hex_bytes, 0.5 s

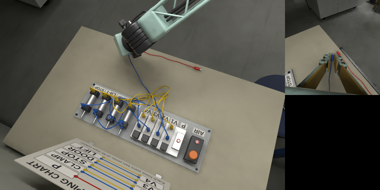R -140 746 553, -28 82 50, 91 6 41, 12. Camera 839, -7 92 37, 100 8 0

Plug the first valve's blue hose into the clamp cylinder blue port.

6124F134D839472A14FFF
